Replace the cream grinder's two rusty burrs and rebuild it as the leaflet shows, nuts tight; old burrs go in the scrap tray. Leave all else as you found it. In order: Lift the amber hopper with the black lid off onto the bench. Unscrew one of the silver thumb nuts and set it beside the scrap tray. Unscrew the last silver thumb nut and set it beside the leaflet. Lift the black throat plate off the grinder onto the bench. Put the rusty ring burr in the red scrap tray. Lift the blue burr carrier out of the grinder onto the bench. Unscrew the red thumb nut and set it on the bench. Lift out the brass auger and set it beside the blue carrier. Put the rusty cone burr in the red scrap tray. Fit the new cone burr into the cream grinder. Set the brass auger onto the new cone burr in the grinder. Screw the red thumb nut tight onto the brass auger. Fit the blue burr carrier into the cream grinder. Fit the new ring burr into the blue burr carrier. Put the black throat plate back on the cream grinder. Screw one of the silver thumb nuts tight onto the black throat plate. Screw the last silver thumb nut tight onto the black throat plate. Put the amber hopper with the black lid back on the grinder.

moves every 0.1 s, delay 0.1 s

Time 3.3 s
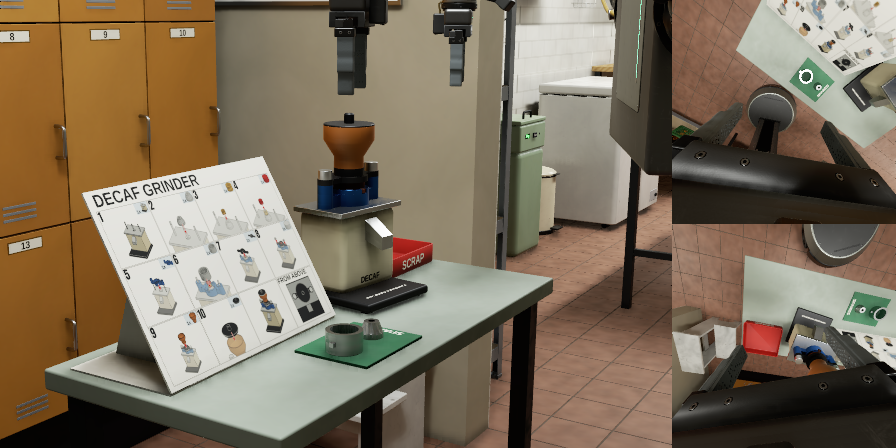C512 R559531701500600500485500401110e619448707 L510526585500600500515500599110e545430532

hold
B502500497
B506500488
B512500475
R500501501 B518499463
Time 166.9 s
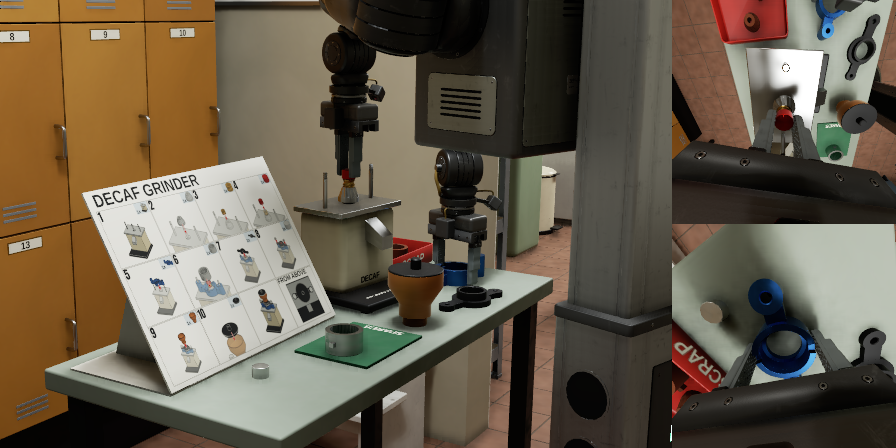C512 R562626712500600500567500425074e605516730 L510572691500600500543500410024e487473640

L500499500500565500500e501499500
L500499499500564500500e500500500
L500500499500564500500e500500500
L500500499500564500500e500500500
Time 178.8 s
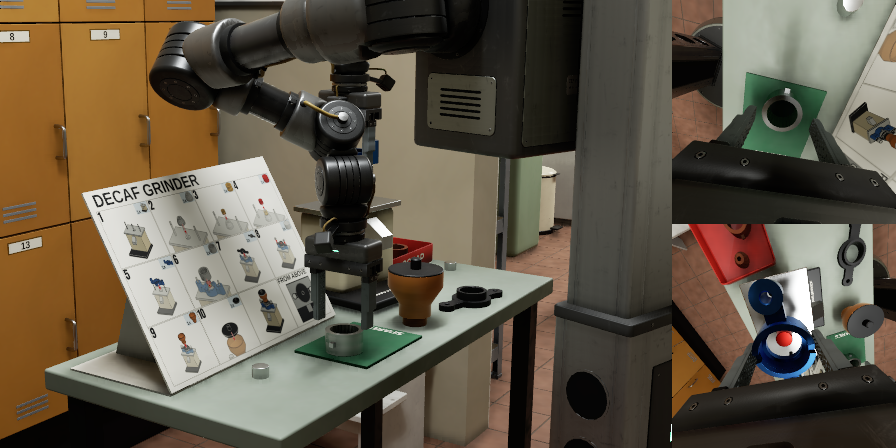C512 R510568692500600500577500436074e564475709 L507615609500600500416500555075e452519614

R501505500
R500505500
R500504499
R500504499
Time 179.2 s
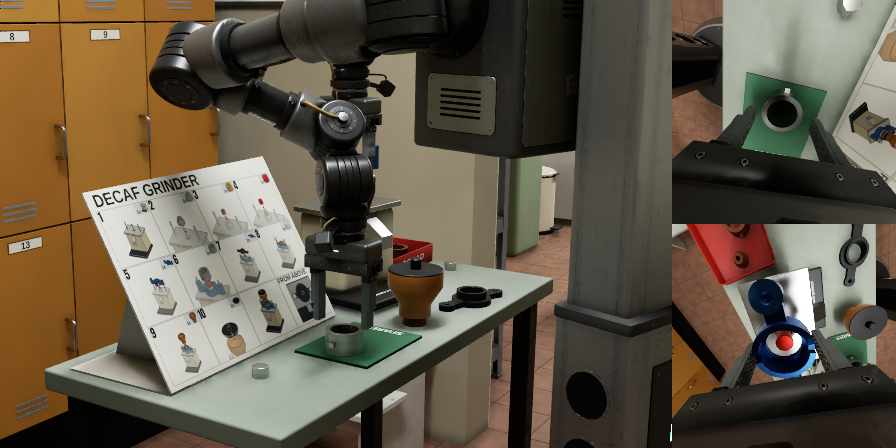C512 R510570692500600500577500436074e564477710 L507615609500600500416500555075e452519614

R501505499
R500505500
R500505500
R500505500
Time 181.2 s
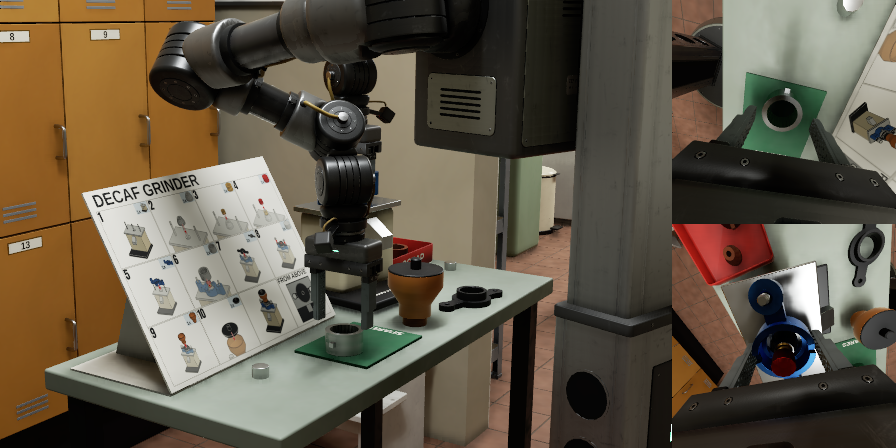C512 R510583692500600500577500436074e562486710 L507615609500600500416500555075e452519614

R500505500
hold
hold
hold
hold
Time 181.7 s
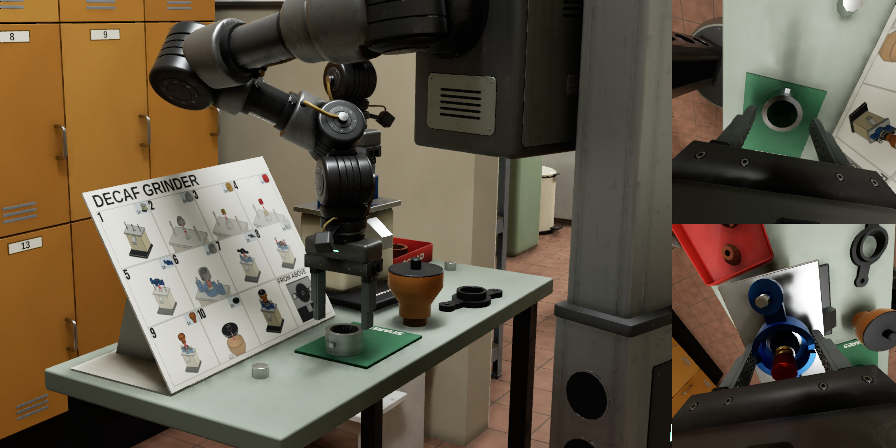C512 R510584692500600500577500436074e562487710 L507615609500600500416500555075e452519614

R500501500500499500518
hold
hold
hold
R501495499 L500501499
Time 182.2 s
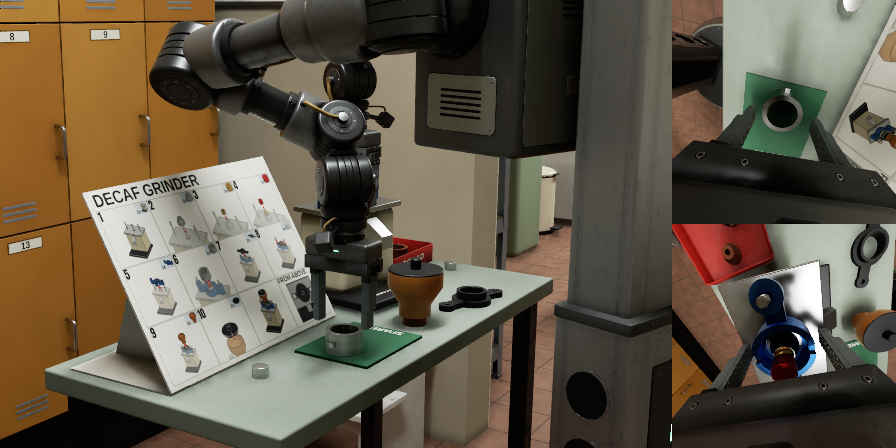C512 R510584692500600500577500436092e562487710 L507615609500600500416500555075e452519614

R501486499 L501503499
R500477500e503481499 L501506498
R500470500 L501510498e499514492
R505466498500501500481 L501511498e498517490
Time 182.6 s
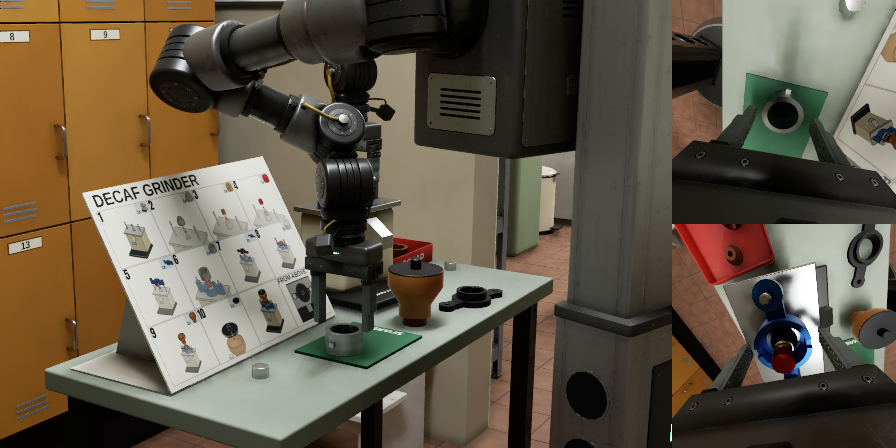C512 R510578692499600500577501436092e563481710 L507617609500600500416500555075e451522612

R513463496 L501509499e499512493
R527469493500502499500 L500505500500501500478e500505497
R542480490500504499500 Le500501499
R552494487499504500500 L501501500500500500500
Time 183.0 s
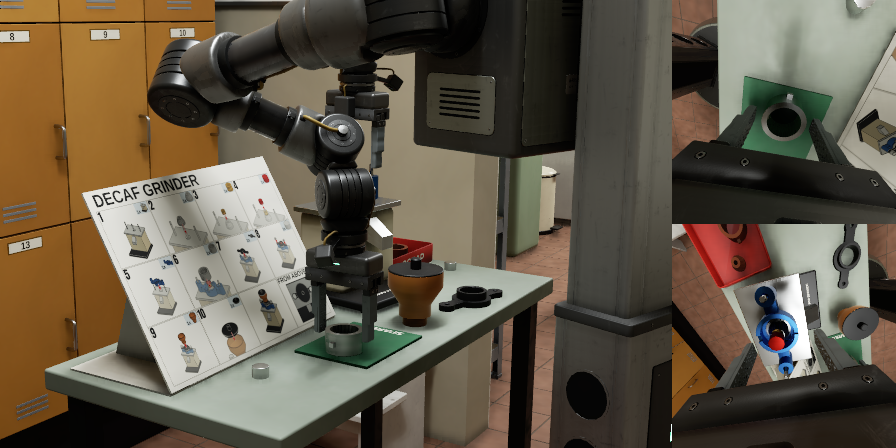C512 R515566690500600501576501435073e568473712 L507620608500600500417500555075e451525611

R555505486499504500500 L501500500
R554516486499504499500
R551524486500504499500
R547532487500504499500 L501500500500500500494
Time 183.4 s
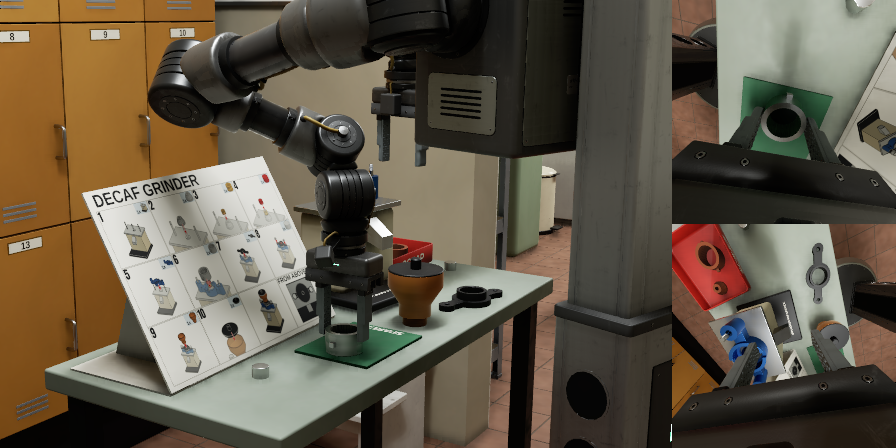C512 R536566684499600500572501431073e580473719 L507620608500600500417500555058e451525610

R543537488500504500500e510528512
R539542490499503500500e507533509
R534546491499502500500
R528549492500502499500
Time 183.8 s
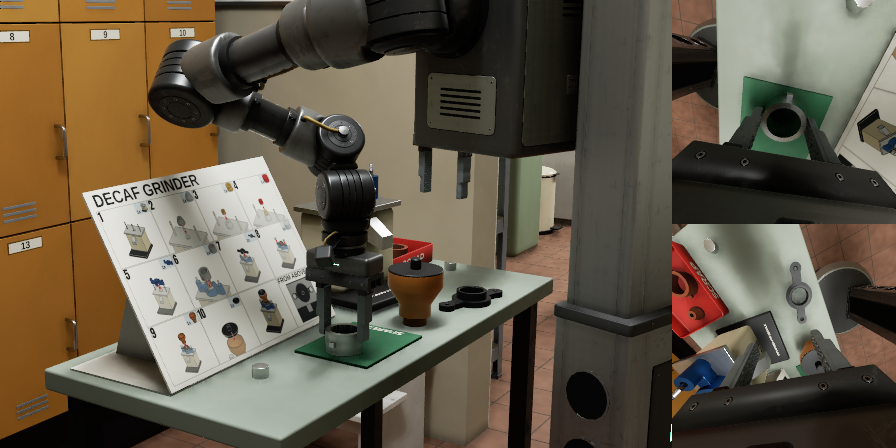C512 R555583679499600500568500427073e585489725 L507620608500600500417500555058e451525611

R523552494500502499500
R517555495 L500500500
R512555497500501500500
R508549498
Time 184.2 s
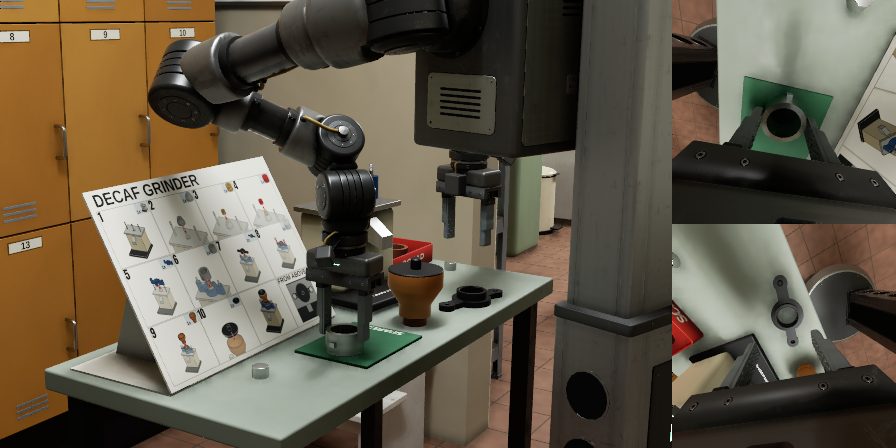C512 R564605677501600500567499426073e587510725 L508620608500600500417500555058e451525610

R505538499e507531498
R502524500
hold
hold
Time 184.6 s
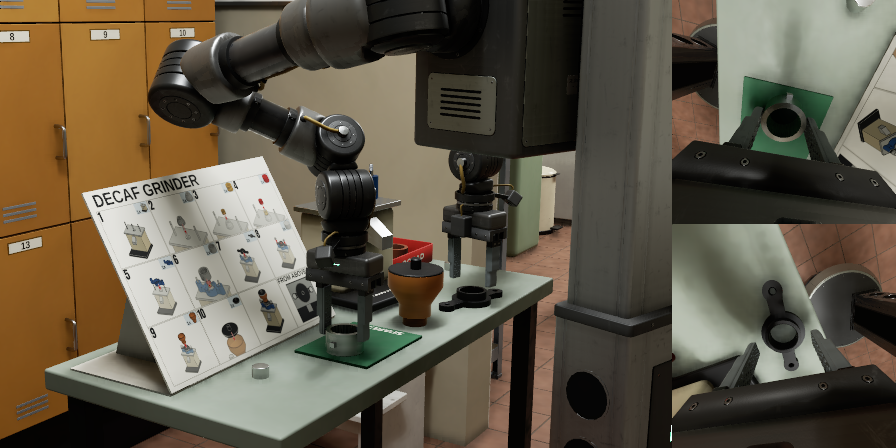C512 R565619676501600500566500425073e589519724 L508620608500600500417500555058e451525611

hold
R500500500
hold
R500501500 L500495500
R500503500 L500486500
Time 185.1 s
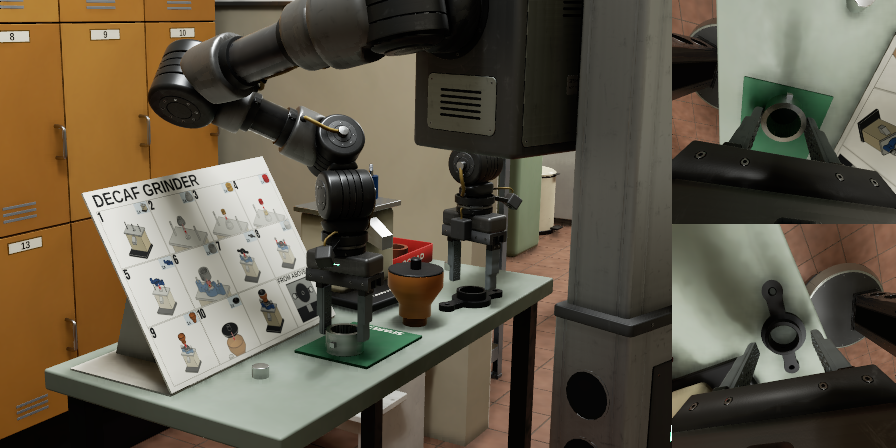C512 R565619676500600500566500425073e589519725 L508620608500600500417500555058e451525610

R500507500 L503474506500497500500
R500511500 L508461515500493500500
R500512500 L513455525500488500500
R500509500500500501500 L516455532500484500500
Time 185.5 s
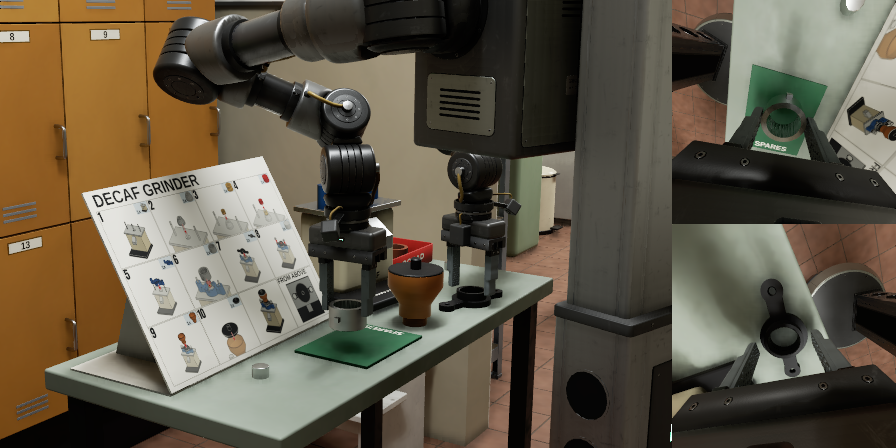C512 R565622676500600500566500425073e590522724 L510606614500600500412500548058e455512619

R500505500500500501476 L517457536500481500500e521449528
R500502500 L516459539500480500500e521450522
L514461540500480500500e517454515
L512462542500479500500e516461510
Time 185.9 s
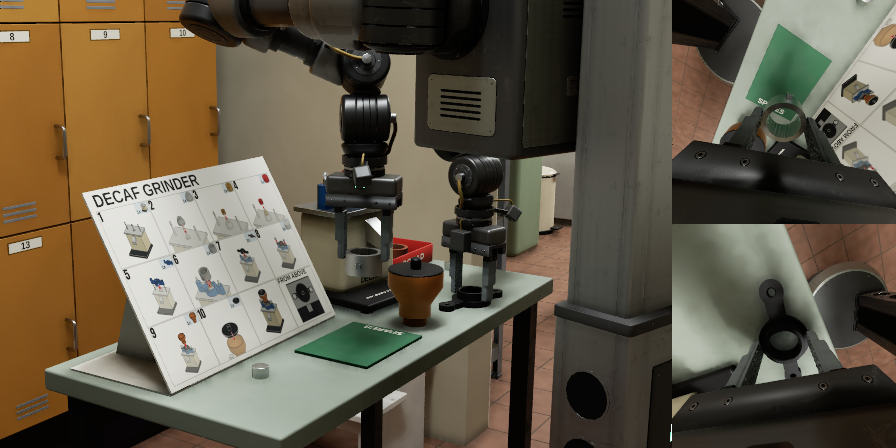C512 R565624676500600500566500425053e590524724 L516590629500600500403500522058e463493628

L510462545500478500500e514463507
L508464546500477500500e514467505
R500499500500500500493 L505465547501477500500e512470503
R500499500500500500504 L502466547501476500500e511475502
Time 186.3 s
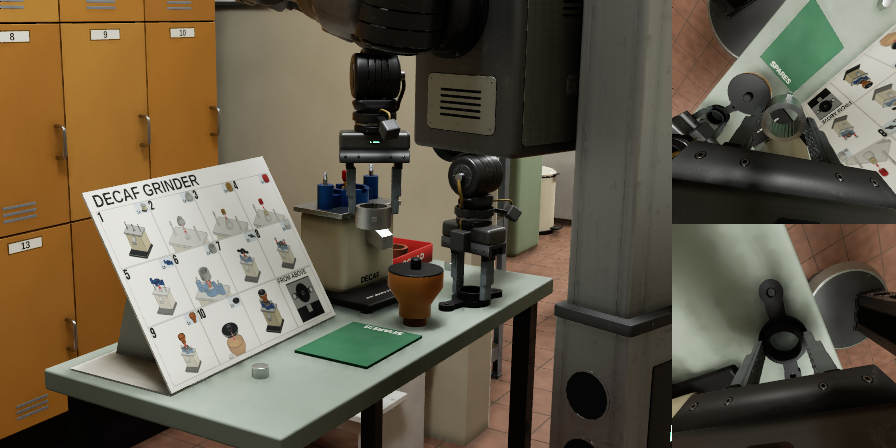C512 R565624677500600500566500425053e590524724 L520577645500600499400500495058e467482630

L499467548501476500500e512479503
R500500499 L495469548500476500500e513482504
L492471549500475500500e515482505
L490473551501475500500e520477505
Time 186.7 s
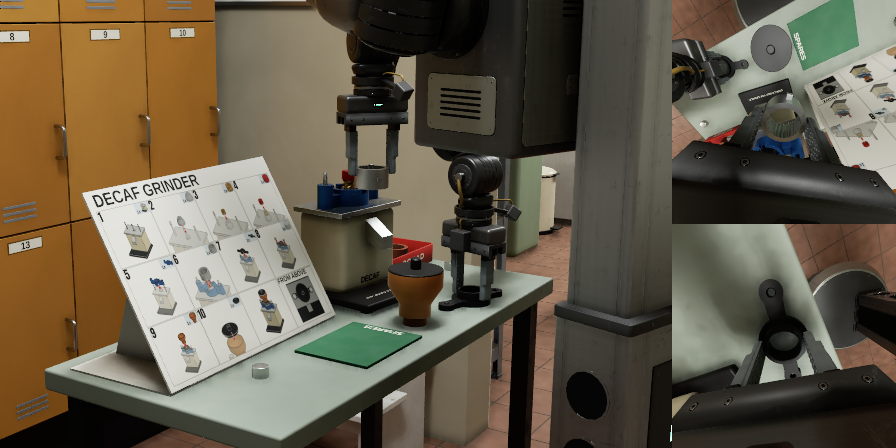C512 R565624676500600500566500425053e590524724 L518563666500600499409500458058e473472632

L487478549501476500500e522481507
L484483547501477500500e521490509
L484492540501480500500
L485503532501484501500
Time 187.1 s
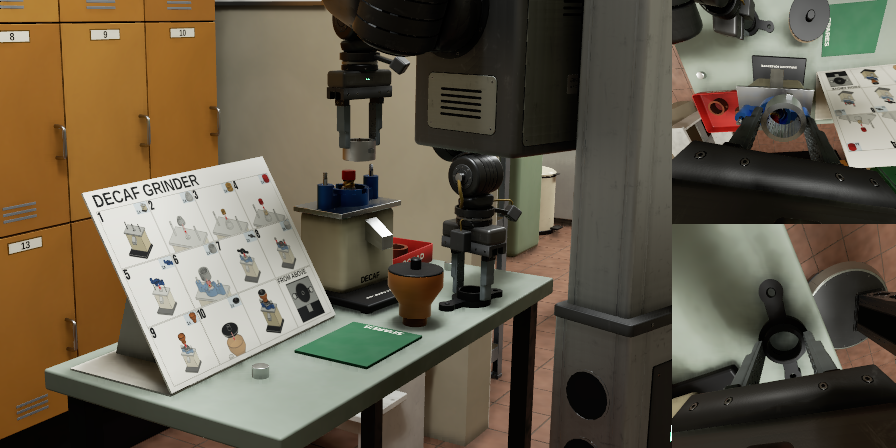C512 R565624676500600500566500425053e590524724 L513557685501600500427500431058e482468635

L489511522500489501500
L494515511500494501500
L498512503
hold
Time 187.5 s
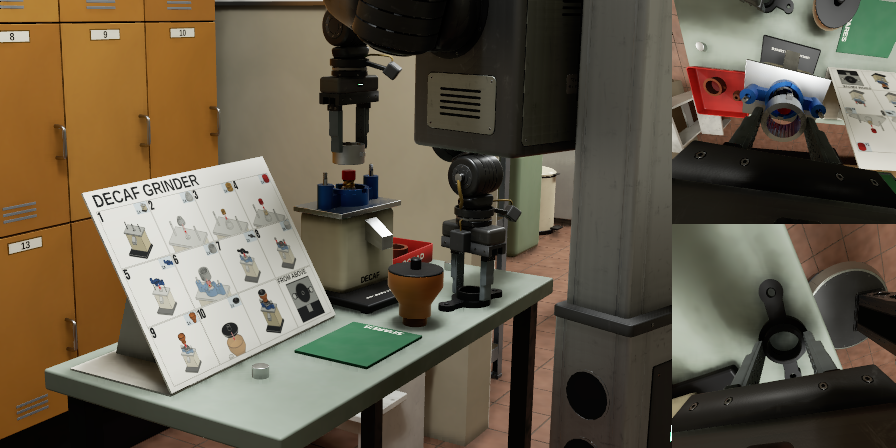C512 R565624677500600500566500425053e590524724 L510562692500600500435500424058e485473639

hold
L500499499
hold
hold
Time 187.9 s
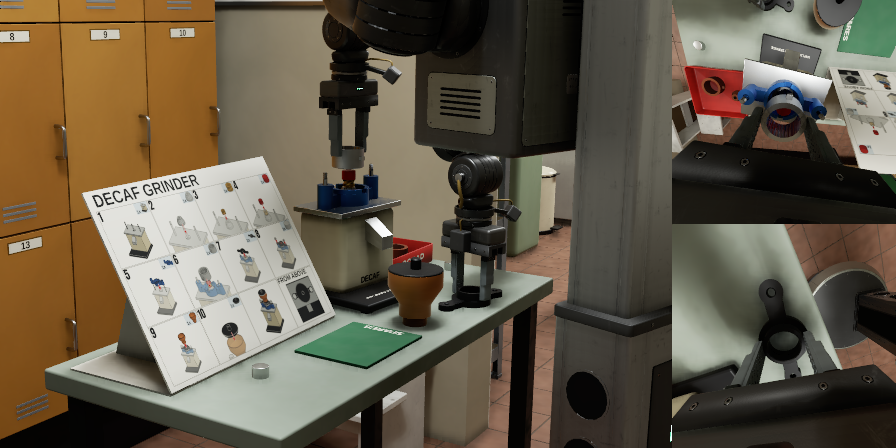C512 R565624676500600500566500425053e590524724 L510562691500600500435500424058e485473639

L501500499
L501501498
L501503498
L500504499
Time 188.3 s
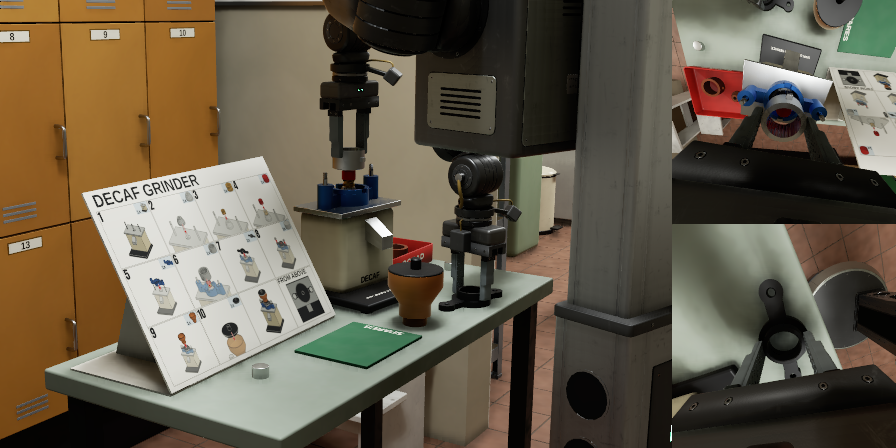C512 R565624676500600500566500425053e590524724 L510563691500600500435500424058e484473639

L500505500
L500505500
L500505500
L500504500
